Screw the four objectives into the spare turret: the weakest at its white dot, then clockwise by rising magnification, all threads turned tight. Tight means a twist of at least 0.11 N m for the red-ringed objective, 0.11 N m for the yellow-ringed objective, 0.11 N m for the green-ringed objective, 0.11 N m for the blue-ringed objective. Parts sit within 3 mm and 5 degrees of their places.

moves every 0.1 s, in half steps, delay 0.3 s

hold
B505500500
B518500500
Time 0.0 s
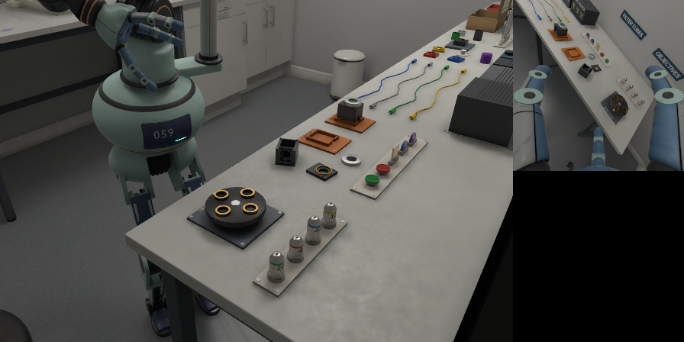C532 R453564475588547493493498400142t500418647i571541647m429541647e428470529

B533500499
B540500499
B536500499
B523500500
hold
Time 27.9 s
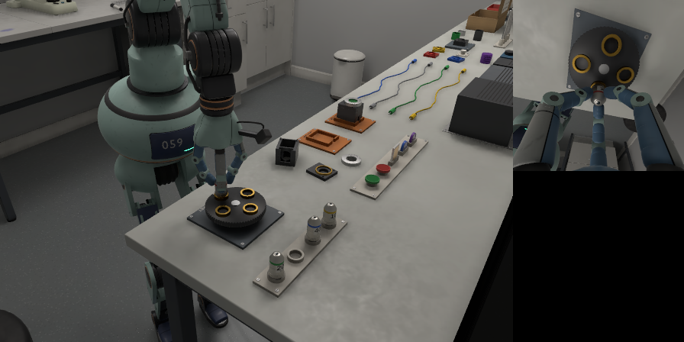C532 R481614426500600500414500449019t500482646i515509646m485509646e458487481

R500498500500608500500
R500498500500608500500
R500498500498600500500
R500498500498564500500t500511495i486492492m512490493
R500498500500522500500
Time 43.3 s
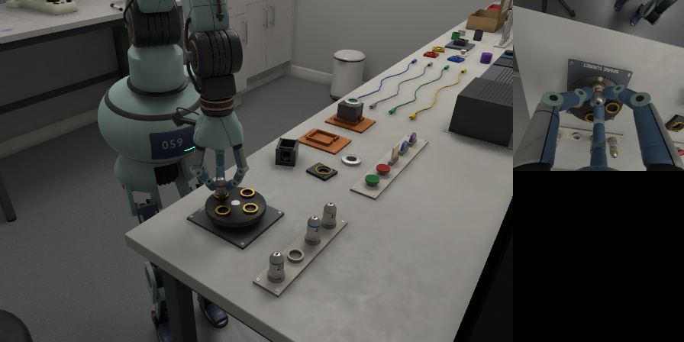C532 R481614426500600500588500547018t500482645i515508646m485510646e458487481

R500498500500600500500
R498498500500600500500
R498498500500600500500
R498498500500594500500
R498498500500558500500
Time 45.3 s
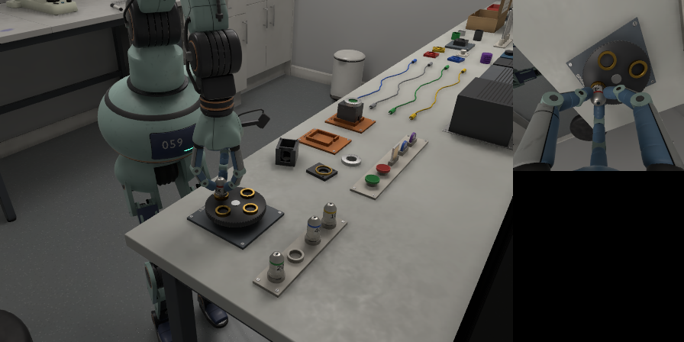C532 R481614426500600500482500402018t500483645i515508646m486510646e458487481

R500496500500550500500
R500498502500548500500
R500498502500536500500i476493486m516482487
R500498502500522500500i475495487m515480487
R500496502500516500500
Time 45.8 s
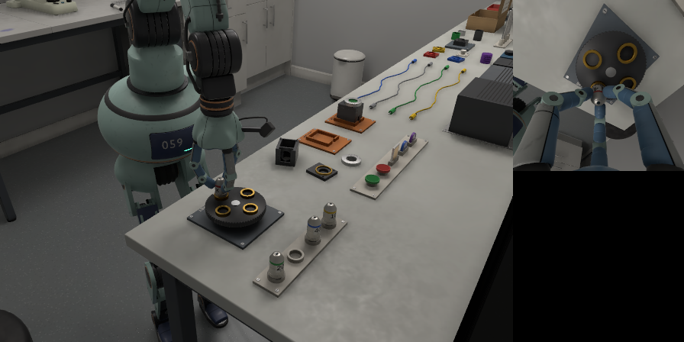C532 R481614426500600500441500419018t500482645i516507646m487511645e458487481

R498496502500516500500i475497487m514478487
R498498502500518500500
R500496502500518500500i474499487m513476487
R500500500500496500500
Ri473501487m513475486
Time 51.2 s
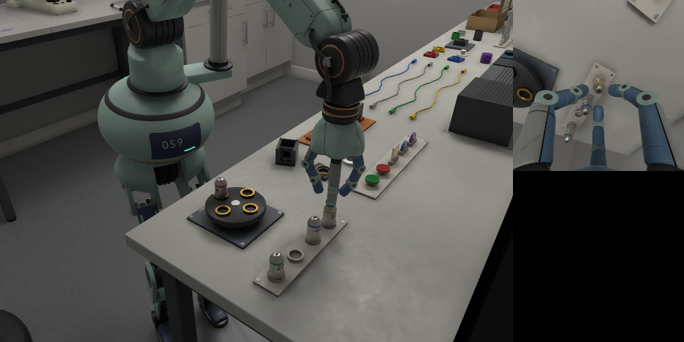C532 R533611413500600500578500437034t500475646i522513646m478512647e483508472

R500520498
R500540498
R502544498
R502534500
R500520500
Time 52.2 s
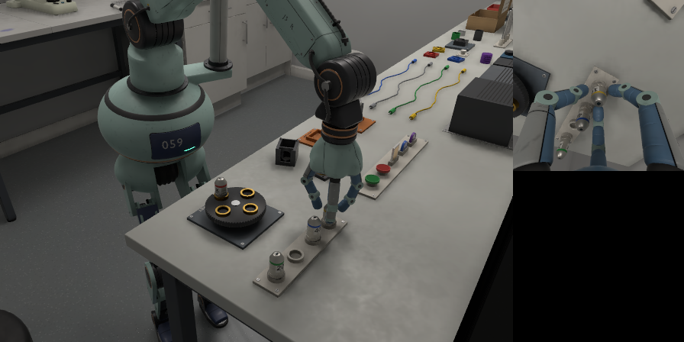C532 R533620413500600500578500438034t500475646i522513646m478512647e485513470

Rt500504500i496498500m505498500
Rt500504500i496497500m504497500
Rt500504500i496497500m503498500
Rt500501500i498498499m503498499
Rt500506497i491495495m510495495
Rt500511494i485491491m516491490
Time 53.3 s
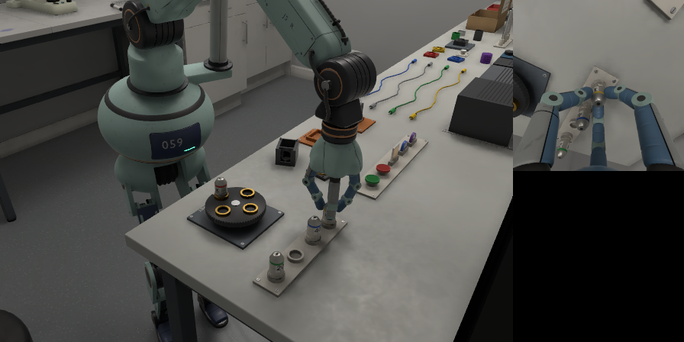C532 R533620413500600500578500438019t500482645i516509645m485508646e485513470

R477480508500464500500t500512494i484491491m516491491
R469478511500464500500t500513494i482490490m518490490
R464480512500466500500t500515492i480489488m520489488
R460482515500466500500t500515493
R454484518500464502500i481489489
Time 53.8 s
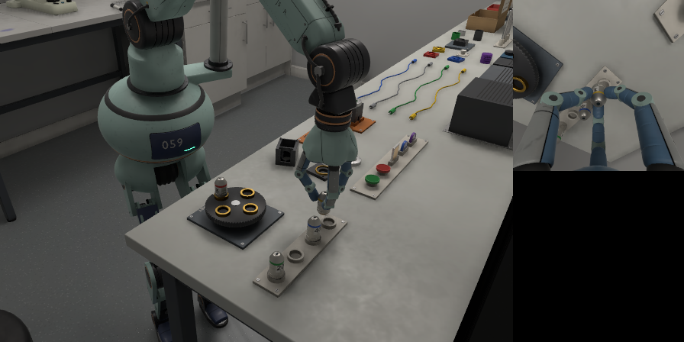C532 R529615414500600500591500459019t500482645i516509645m485508646e482508472

R450486518500464502500m519489488
R448486519500464502500
R446488519500464500500
R447490521500464500500
R448492519500464502500
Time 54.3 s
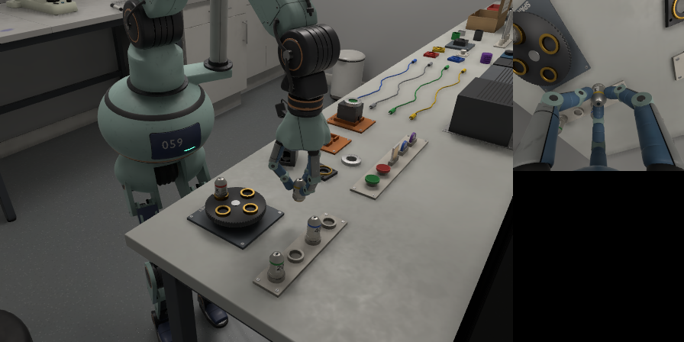C532 R517610419500600500600500491018t500482645i516509645m485508645e475499476

R450494518500466502500
R452496518500466502500t500514493i482490489m518490489
R456498517502464502500
R462502514502464500500
R467506512500466500500
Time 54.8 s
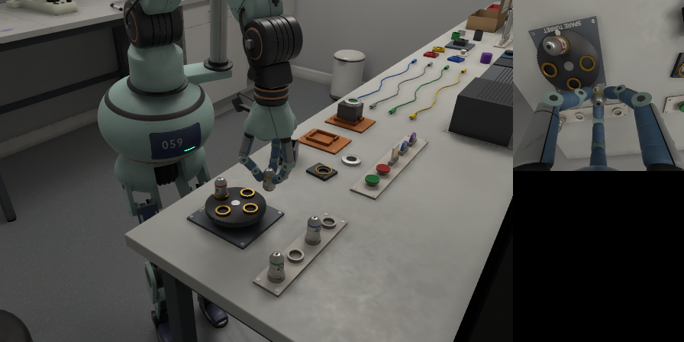C532 R503608424500600500597500524018t500482645i515509645m485508645e467490480

R477508510500464502500
R485510507500464502500
R490510504500474500500
R496506501500488500500
R500500500500496500500
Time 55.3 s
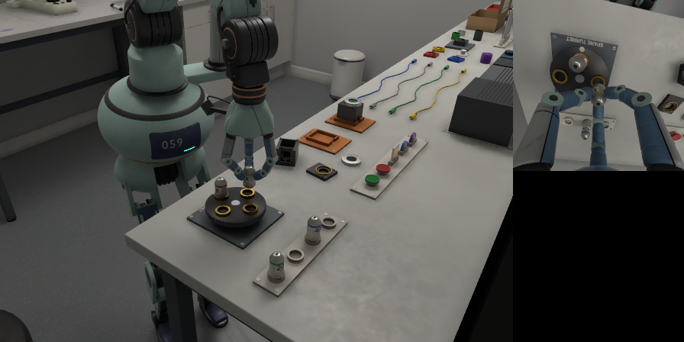C532 R495609427500600500583500555019t500482645i515509645m485508646e463487483

hold
R500500500
R500502500
R500506498
R502510498
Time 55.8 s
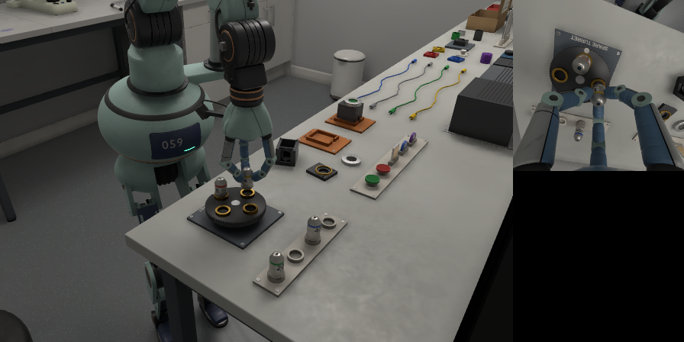C532 R494610428500600500578500563019t500482645i515509645m485508646e463487482

R502512498
R500510500
R500508500
hold
R500502500
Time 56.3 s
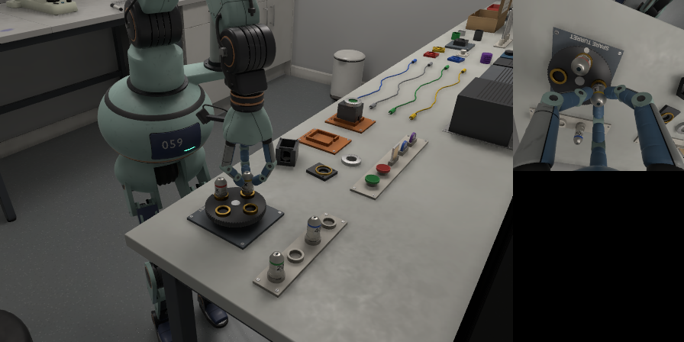C532 R494613427500600500578500562019t500482645i515509645m485508646e463488481

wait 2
R500502500500516500500
R500504500500536500500
R500504500500556500500
R500502500500574500500
R500502500500588500500
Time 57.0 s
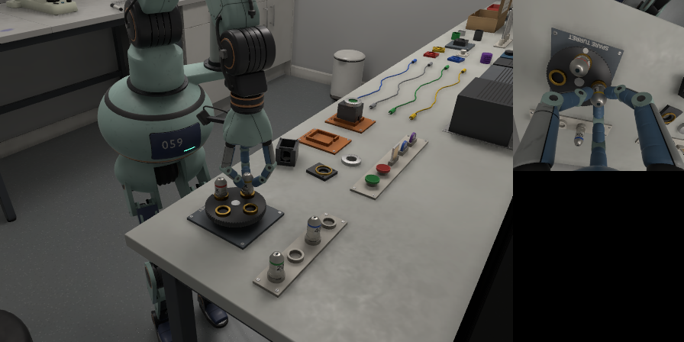C532 R494613427500600500581500559018t500482645i516509645m486508645e464489481

R500504500500598498500
R500504500500602498500
R500502500500602500500
R500502500502602500500
R500502500500604500500
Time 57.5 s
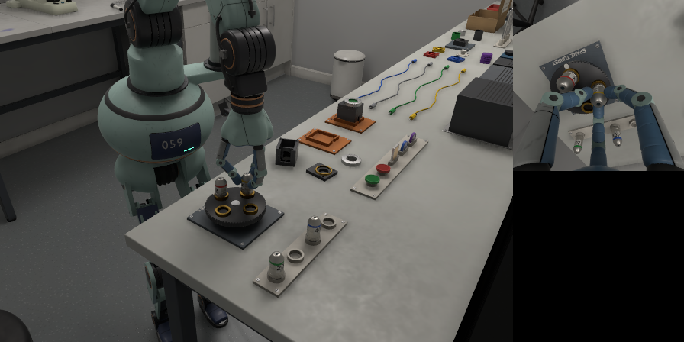C532 R494613427500600500600500492018t500482645i516509645m486508645e464489481

R500502500500604500500
R500502500500602498500
R500502498500602498500t500515492i481489489m519489489
R500502500500604500500
R500502500500604500500
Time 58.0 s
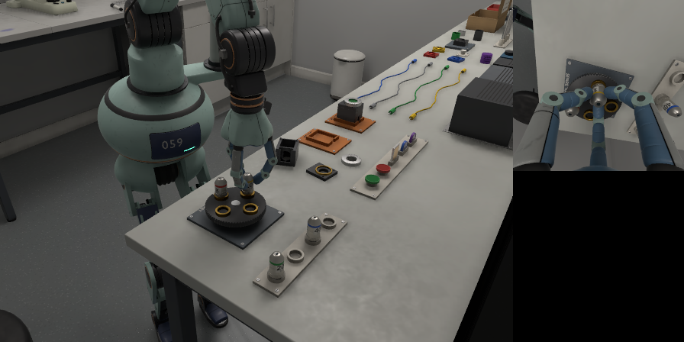C532 R494613427500600500552500414018t500482645i516509645m486508645e464489481

R500502500500602500500
R500502498500600498500
R500502498500602498500
R500502500500602500500
R500502500500602500500
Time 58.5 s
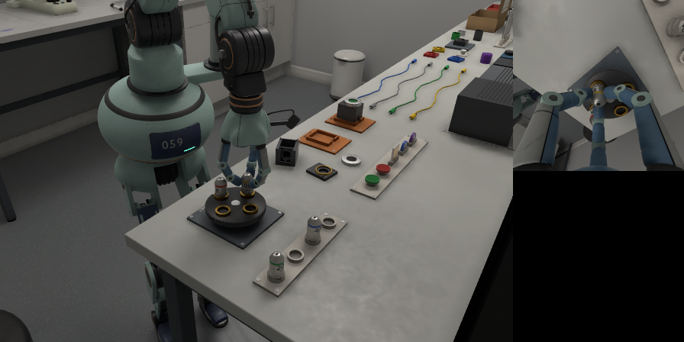C532 R494613427500600500460500408018t500482645i516508645m486508645e463489481

R500500498500602500500t500516492i480490488m519489488
R500498498500602500500
R500498498500602500500
R500496500500602500500
R500496500498600500500
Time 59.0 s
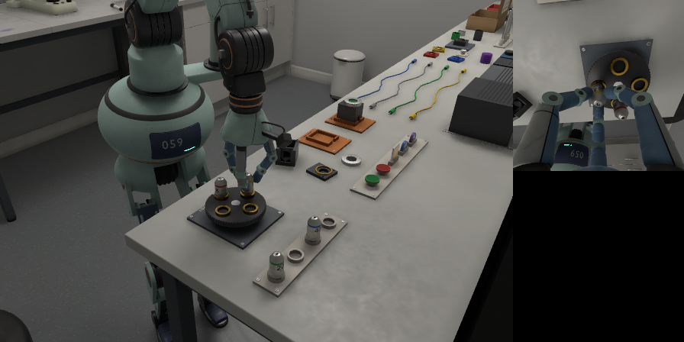C532 R494613428500600500402500480018t500482645i516508645m486508645e463488481

R500496498498594500500
R500496498500558500500
R500496498500522500500
hold
hold
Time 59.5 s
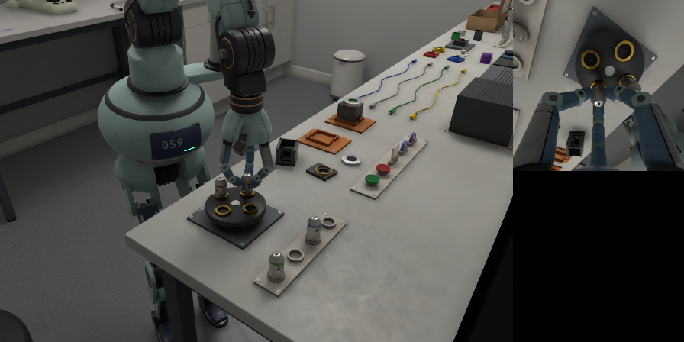C532 R494613428500600500425500566018t500482645i515509645m485508645e463488481

R500500500500500500500
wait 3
R500496500500498500500t500513493i483490490m517490490
R498496498500492500500t500506498i493496497m507496497
R498496498500474500500t500499500i501500500m499500500
R500496500500452500500t500497500i503501500m498502500
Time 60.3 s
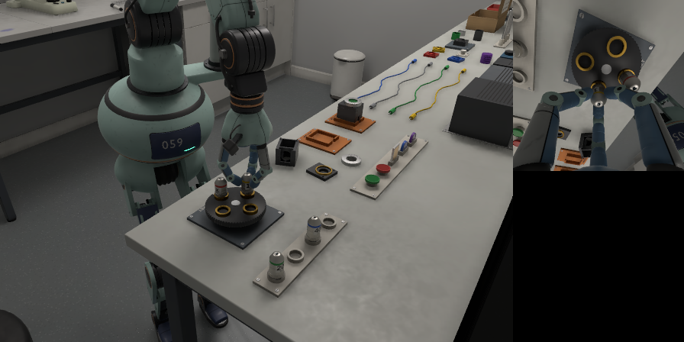C532 R494613428500600500432500573018t500482645i515509645m485508645e464488481

R500498500500426500500t500496500i504502500m498503500
R500500500500404500500i503501500
R500502500500396500500t500499500i502501500
R500502500500392500500t500499500m497501500
R500500500500392500500t500498500i502501500m497501500
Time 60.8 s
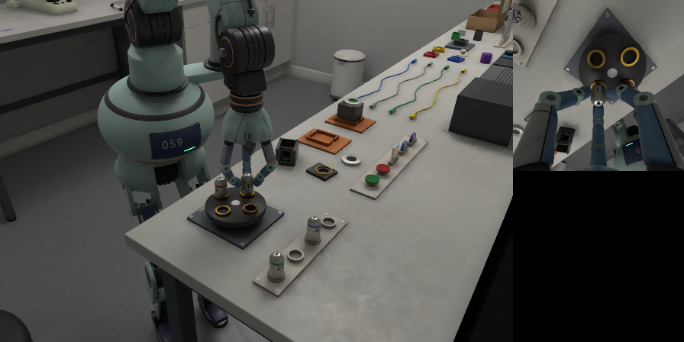C532 R494613427500600500407500537025t500479645i518511646m482510646e463488481

R500500500500390500500t500497501i502501501m497501500
R500500500500390500500i502501501
R500500500500394500500
R500500500500394500500m499501500
R500500500500394500500
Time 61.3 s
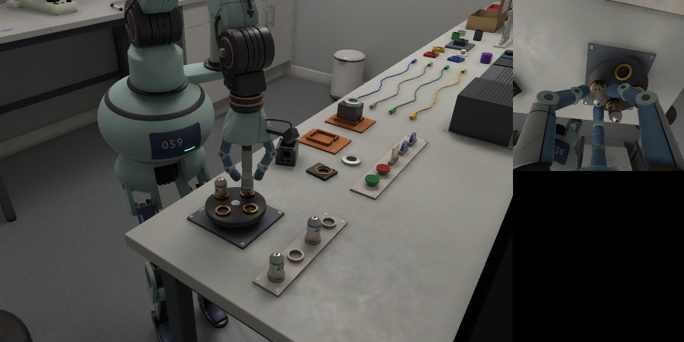C532 R494613427500600500419500441032t500476646i521512646m479512646e463488481

R500500500500394500500
R500500500500392500500
R500500500500394500500
R500500500500392502500
R500500500500392502500
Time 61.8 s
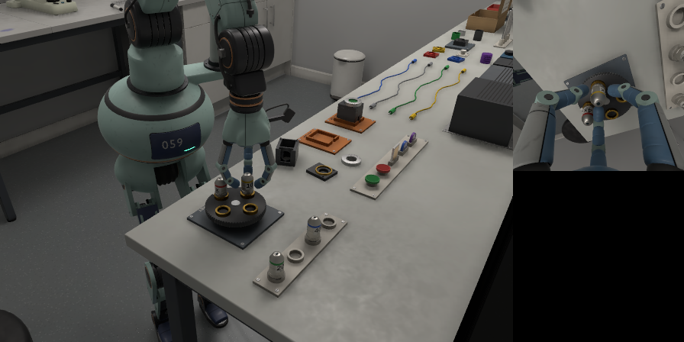C532 R494613427500600500506500400033t500475646i521512646m478513646e463488481

R500500500500392500500
R500500500500394500500
R500500500500394500500
R500500500500392500500
R500500500500394500500
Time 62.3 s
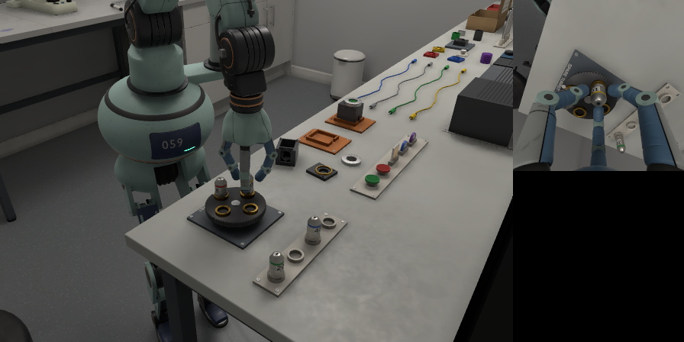C532 R494613427500600500587500451033t500475646i521512646m478513646e463488481

R500500500498392500500
R500500500498394500500
R500500500500392500500
R500500500500392502500
R500500500500390502500
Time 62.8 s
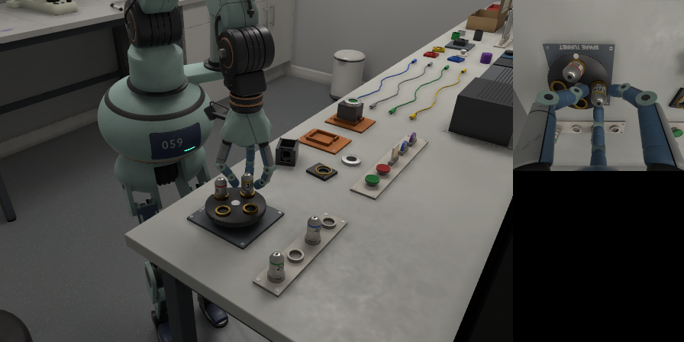C532 R494613427500600500588500547033t500475646i521512646m478513646e463488481

R500500500500392500500
R500500500500392500500
R500500500500402500500
R500500500500436500500
hold
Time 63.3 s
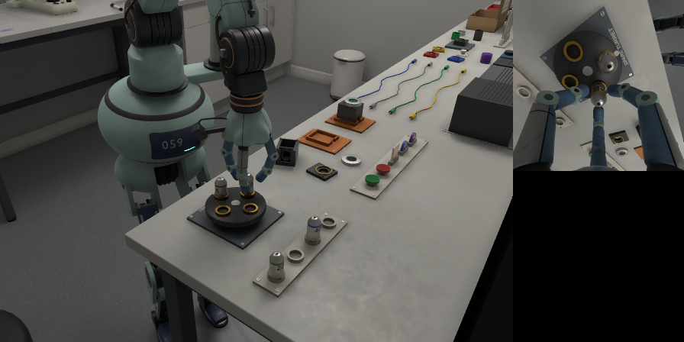C532 R494613427500600500507500600033t500475646i521512646m478513646e463488481

hold
hold
R500500500500502500500t500505500i496498500m504498500
R500500500500504500500
R500500500500508500500t500505500i496498500
R500500500500512500500t500504500i496497500m504498500
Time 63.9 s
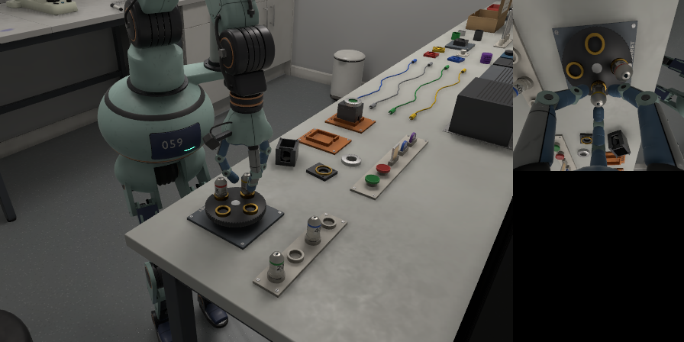C532 R494613427500600500470500595033t500475646i521512646m478513646e463488481

R500500500500524500500t500503500m504498500
R500500500500542500500t500501499i498499499m501499499
R500500500500568500500t500506497i492496496m506496496
R500500500500592500500t500510495i486494492m512492493
R500500500500606500500t500512495i485493492m514491493
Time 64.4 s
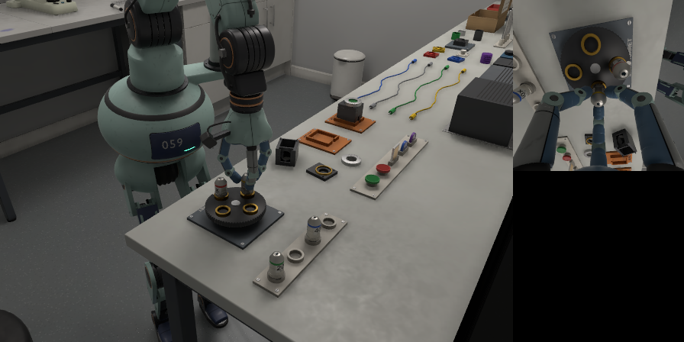C532 R494613427500600500480500598022t500481647i517509647m483511647e463488481

R500500500500610500500i485493492m513491493
R502498500500608500500i485493492m513491493
R502498500500608500500
R502498500500606498500
R500498500500610498500t500511495i484493492
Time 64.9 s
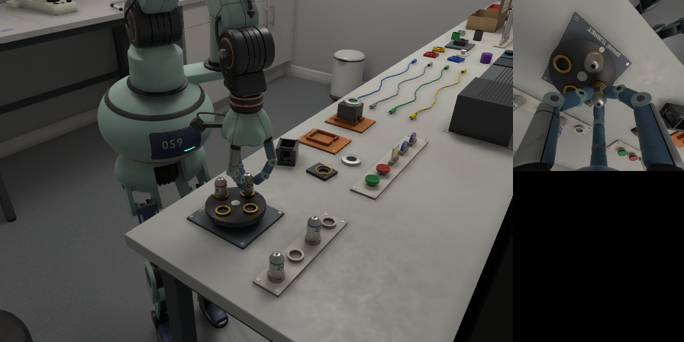C532 R494613427500600500559500581019t500483646i516508646m484510645e463488481

R500498500500608500500
R502498498500606500500
R502498498500606500500
R500498498500610498500
R500500498500610498500
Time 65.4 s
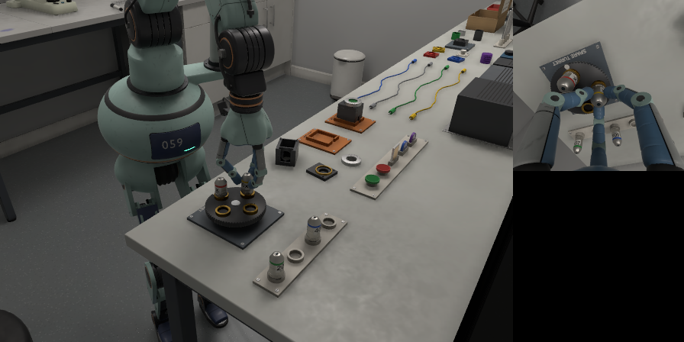C532 R494613428500600500600500493019t500483646i516508646m485510645e463488481

R500498498500606500500
R500498498500606500500
R500498498500608500500
R500498498500610498500
R500498498500608498500
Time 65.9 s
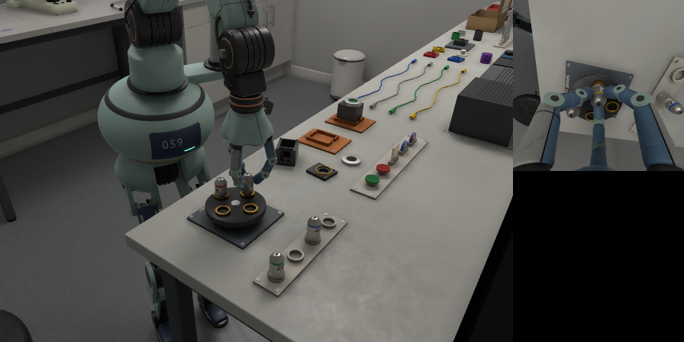C532 R494613428500600500547500412019t500483646i516508646m485510645e463488481

R498498498500608500500
R498498500500606500500i484495492
R500498500500606500500
R498498500500610500500
R498498500500610500500
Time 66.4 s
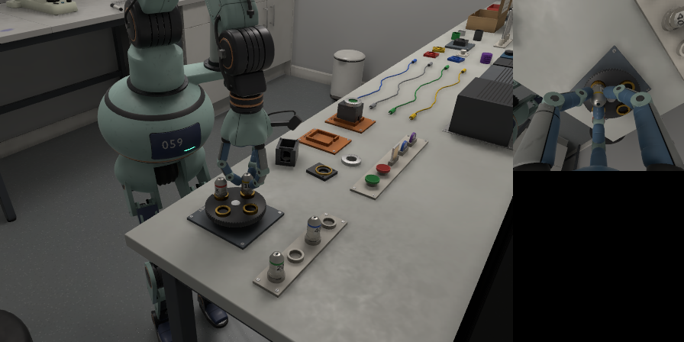C532 R494613427500600500451501413019t500483646i515508646m484509645e463489481

R498498500500608500500
R498498500500608500500
R500498500500606500500
R500498500500608500500
R500498500500602500500
